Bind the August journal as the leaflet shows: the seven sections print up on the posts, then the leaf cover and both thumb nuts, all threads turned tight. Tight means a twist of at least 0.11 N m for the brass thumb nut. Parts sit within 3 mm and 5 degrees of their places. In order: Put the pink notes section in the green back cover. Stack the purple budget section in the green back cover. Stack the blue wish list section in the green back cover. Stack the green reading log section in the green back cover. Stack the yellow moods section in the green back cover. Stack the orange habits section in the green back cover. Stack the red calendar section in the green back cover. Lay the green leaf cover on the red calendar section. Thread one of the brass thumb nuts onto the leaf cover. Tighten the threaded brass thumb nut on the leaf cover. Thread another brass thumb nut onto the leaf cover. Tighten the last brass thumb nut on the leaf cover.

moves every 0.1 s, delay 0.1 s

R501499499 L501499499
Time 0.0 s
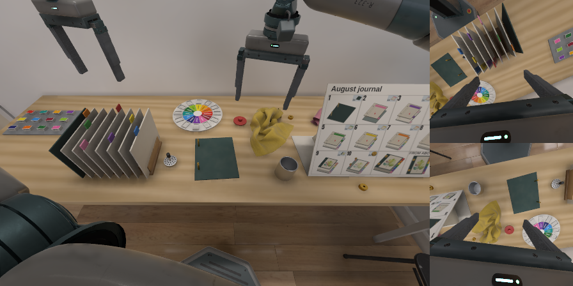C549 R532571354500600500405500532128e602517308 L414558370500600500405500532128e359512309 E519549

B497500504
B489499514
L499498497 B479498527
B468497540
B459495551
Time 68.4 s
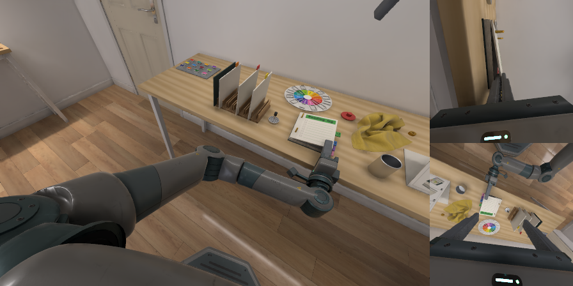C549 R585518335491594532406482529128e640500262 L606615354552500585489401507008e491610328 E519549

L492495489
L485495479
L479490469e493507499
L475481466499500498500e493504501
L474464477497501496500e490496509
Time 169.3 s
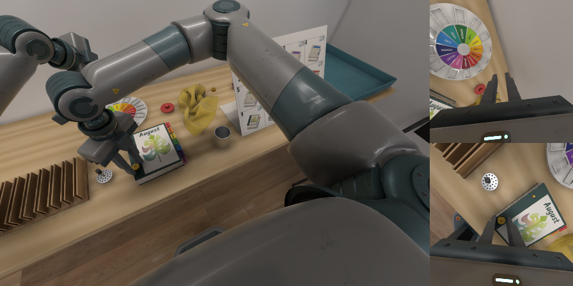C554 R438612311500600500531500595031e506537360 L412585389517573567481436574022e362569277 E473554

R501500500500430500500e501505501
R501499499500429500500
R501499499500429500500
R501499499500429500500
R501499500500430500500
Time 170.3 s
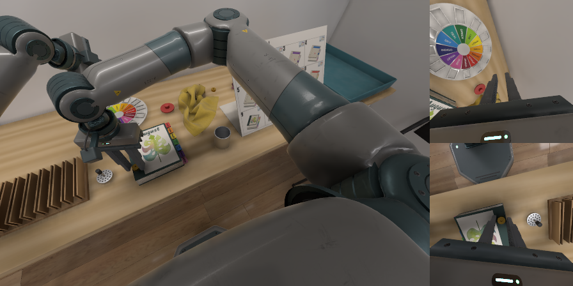C554 R437613311500600500402500480031e506541361 L412585389517573567481436574022e362569277 E473554

R502499500500430500500
R502499500500430500500
R501499500500430500500
R501499499500429500500
R501499499501433500500e500499500
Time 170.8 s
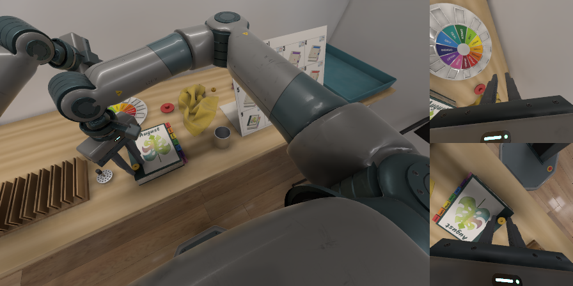C554 R438613311500600500454500411031e506542361 L412585389517573567481436574022e362569276 E473554

R501500499501451500500
hold
R501499500500489500500
R501499500500497500469
hold
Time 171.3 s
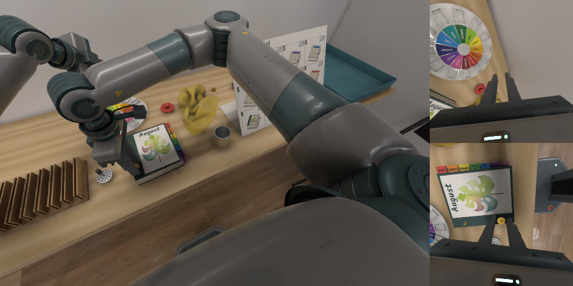C554 R438613311500600500524500403031e506542361 L412585389517573567481436574022e362569277 E473554

hold
hold
R501499499500504500500
R501499499500522500500
R501499499500543500500
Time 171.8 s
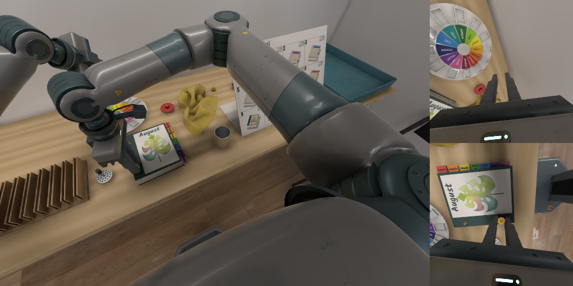C554 R438613311500600500523500403020e506542361 L412585389517573567481436574022e362569277 E473554

R501499499500559500500
R501499499500567500500
R501499500500569500500
R501499500500570500500
R501499500500571500500
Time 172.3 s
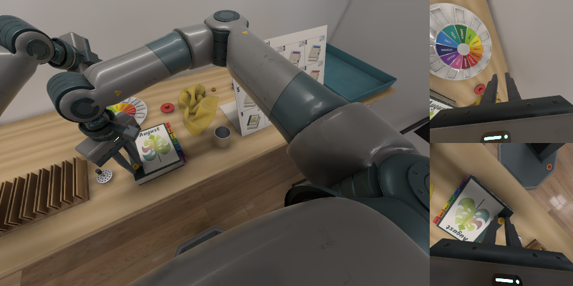C554 R438613311500600500443500418020e506541361 L412585389517573567481436574022e362569277 E473554

R501499500500571500500
R501499500500571500500e502496501
R501499500500570500500
R501499500500570500500
R501499500500571500500
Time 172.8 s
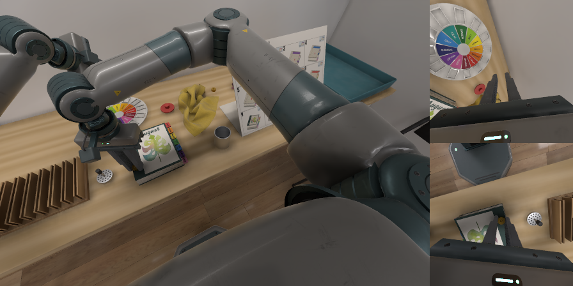C554 R438613311500600500400500503020e506541361 L412585389517573567481436574022e362569277 E473554

R501499500501571500500
R502499500501571500500
R502499500501570500500
R502499500500570500500e501496500
R502499500500570500500
